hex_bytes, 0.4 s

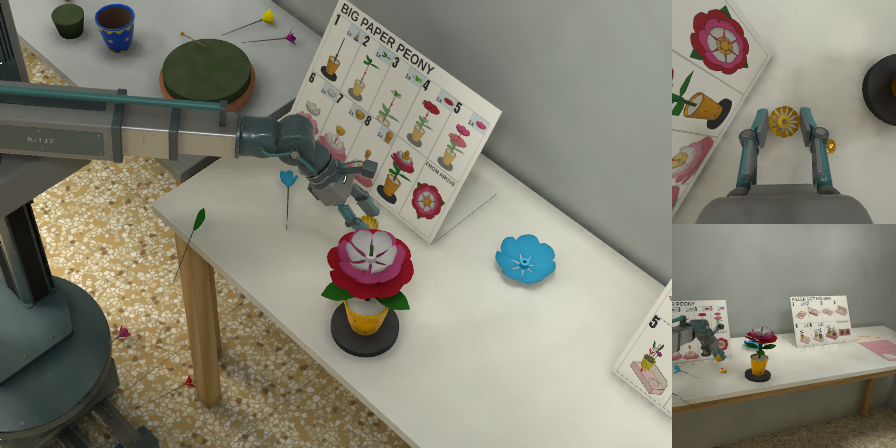R 105 1653 1313, 60 78 -16, -26 0 -96, 40. Base. Camera 1710, 2 79 62, 100 -3 0

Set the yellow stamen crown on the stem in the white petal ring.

B139834BD7877FB89C993800800800
